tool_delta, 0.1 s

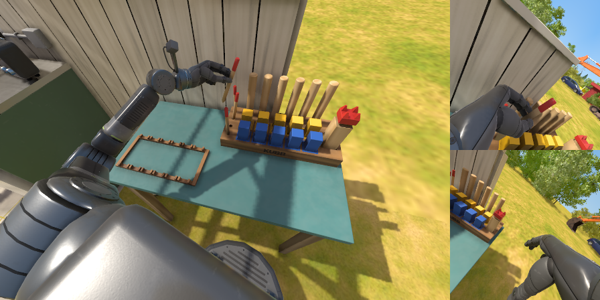R 486 269 95, 4 98 17, 27 -18 95, 96, tips 15 -12 123, 23 106 124, 6 106 125, -10 40 67, -21 39 60. L 1 315 541, 95 31 -9, -10 2 -99, 8, tips 15 -33 125, 24 -56 126, 7 -56 126, -10 -42 56, -22 -42 51. Base. Head 31 50. Camera 602, -3 80 60, 100 3 0

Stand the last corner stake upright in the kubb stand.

R500500500500500500500t500500500i499500500m499500500r500500500l500500500 L447496514503520498492t502485496i499506498m499507497r500500500l501500500 B500500500
